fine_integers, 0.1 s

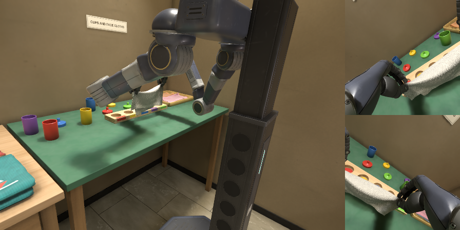R 519 -237 204, 17 4 -98, 99 0 17, 4, tips 15 35 125, 22 54 126, 4 55 125, -12 47 122, -28 49 110. L 522 -35 183, 18 -4 -98, -98 0 -18, 3, tips 15 -36 125, 21 -54 126, 4 -54 126, -13 -48 122, -28 -50 110. Base. Camera -275 643 417, 58 -75 -33, -77 -63 7
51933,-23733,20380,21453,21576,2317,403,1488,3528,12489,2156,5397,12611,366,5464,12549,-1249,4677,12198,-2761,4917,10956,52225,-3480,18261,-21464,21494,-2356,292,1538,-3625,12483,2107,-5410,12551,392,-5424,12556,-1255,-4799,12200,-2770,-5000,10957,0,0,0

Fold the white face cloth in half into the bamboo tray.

51904,-23702,20403,21452,21576,2322,0,1548,3914,12412,2116,5048,12494,378,5321,12483,-1248,4757,12197,-2752,4913,10956,52198,-3449,18281,-21462,21493,-2356,42,1545,-3817,12439,2067,-5257,12467,393,-5381,12542,-1255,-4792,12201,-2760,-4996,10958,1433,-6279,12
